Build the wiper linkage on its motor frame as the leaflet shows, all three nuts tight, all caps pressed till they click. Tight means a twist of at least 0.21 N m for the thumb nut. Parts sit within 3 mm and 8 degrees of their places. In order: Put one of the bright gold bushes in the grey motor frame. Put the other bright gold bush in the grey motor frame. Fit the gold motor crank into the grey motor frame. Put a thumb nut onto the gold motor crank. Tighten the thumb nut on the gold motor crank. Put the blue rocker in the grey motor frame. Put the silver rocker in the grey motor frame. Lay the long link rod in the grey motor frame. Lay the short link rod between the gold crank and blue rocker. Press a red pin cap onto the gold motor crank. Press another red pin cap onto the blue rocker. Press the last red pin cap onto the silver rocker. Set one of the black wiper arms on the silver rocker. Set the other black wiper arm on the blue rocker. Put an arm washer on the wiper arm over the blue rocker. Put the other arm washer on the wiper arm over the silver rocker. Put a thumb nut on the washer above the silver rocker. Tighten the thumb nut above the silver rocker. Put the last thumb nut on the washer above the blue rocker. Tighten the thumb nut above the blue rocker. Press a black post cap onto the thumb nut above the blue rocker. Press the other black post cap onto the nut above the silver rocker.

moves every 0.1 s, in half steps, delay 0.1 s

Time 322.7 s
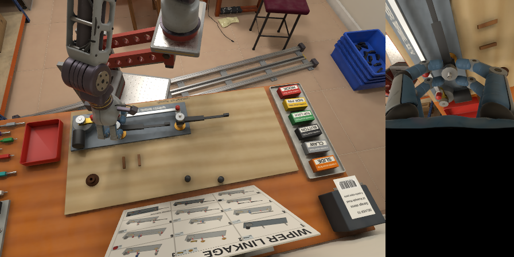C563 R446658332500600500502500400021t518482630i518518630m482518630r482482630e470528394

R501500502500384500500
R500500500500384500500
R500500500500384500500
R500500500500384500500
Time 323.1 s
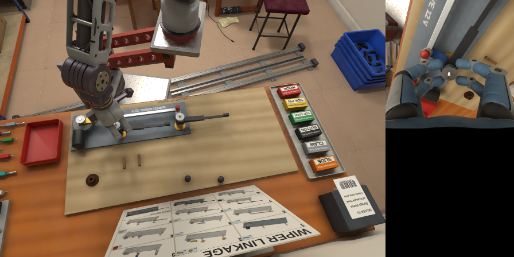C563 R446658332500600500575500434021t518482630i518518630m482518630r482482630e469528394

R500500500500384500500
R500500500500384500500
R500500500500384500500
R500500500500384500500
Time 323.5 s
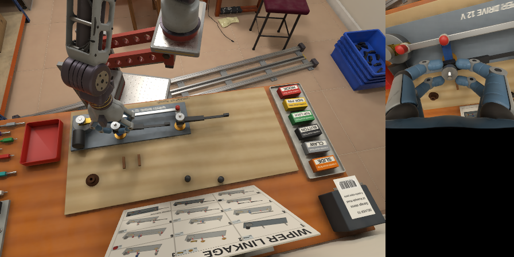C563 R446658332500600500599500512021t518482630i518518630m482518630r482482630e469528394

R500500500500384500500
R500500500500392500500
R500500500500430500500
hold
